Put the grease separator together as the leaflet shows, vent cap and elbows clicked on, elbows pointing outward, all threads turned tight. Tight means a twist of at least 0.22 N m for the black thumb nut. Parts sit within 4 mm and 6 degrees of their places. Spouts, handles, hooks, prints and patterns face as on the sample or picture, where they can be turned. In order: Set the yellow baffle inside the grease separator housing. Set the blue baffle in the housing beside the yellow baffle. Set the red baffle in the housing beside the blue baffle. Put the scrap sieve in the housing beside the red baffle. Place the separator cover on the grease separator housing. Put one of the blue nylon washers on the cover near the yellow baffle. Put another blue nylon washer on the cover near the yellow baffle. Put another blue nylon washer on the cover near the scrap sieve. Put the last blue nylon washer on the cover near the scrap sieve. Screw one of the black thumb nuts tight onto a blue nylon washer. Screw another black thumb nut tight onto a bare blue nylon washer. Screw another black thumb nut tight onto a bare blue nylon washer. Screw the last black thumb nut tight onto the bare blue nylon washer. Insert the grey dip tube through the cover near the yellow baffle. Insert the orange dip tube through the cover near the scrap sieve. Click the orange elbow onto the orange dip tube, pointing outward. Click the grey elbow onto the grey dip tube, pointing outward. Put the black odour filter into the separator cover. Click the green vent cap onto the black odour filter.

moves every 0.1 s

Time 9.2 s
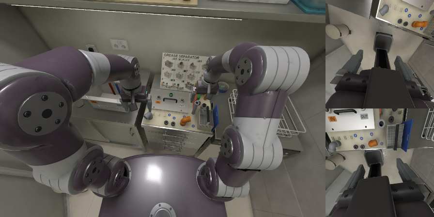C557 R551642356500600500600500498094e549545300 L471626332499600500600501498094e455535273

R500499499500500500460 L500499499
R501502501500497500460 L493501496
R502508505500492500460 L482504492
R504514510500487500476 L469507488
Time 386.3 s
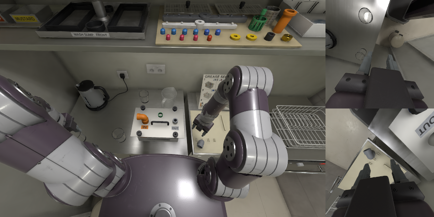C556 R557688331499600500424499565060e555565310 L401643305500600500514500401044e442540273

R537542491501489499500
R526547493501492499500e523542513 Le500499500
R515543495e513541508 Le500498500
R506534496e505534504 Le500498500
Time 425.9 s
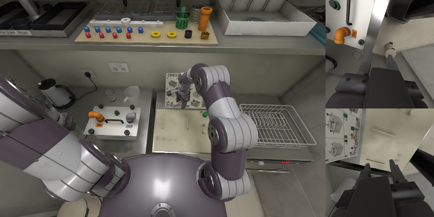C557 R528678376500600500543500410055e534575324 L400642304500600500514500401044e438538273

B500471500
B500485499
hold
hold
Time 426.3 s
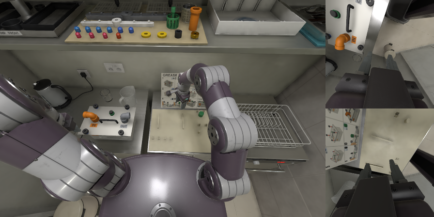C557 R528678376500600500543500410055e536575324 L400643304500600500514500401044e440539274

hold
hold
hold
hold
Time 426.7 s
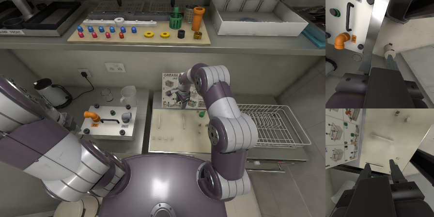C557 R529678376500600500543500410055e538575324 L401643304500600500514500401044e442538273

hold
hold
R500500499500499500500
R508506501500495500500
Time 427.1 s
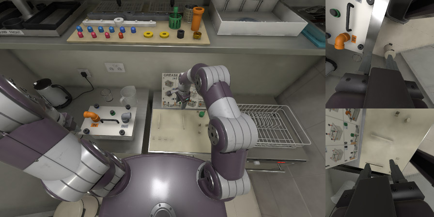C557 R529678376500600500543500410055e538575324 L401643304500600500514500401044e442538273

R519513503500490500500
R528520505500486500500
R533524506500482500500
R535526507501481500500
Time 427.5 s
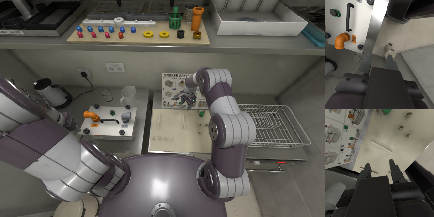C557 R541687379500600499563499422055e543581328 L401643304500600500514500401044e442538273

R535526508501481500500
R535527507501480500500
R535527507501480500500
R535526507501480500500
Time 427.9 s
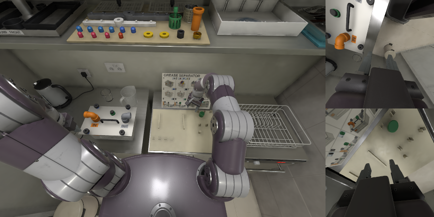C557 R553697382500600500580500440055e551591333 L401643304500600500514500401044e442538273

R535526508500481500500
R535527508500481499500
R535526508501481499500
R534526507501480500500
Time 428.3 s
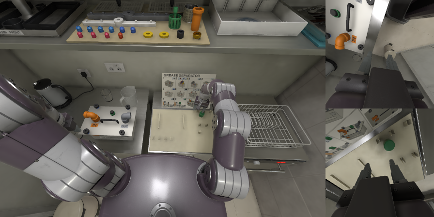C557 R570710386500600499595500468055e560604336 L401643304500600500514500401044e442538273

R533525507501481500500
R528521506501484499500
R521515505501488499500
R512508502
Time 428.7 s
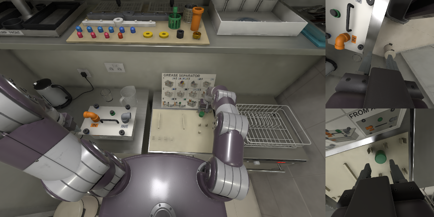C557 R580719388500600499599500489055e566616336 L400643304500600500514500401044e442538273

R504502500501498500500
hold
hold
hold
hold
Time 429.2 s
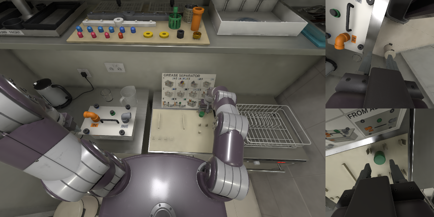C557 R580719388500600500599500489055e567617336 L401643304500600500514500401044e442538273

R500499500
R499499500
R499499500
hold
hold
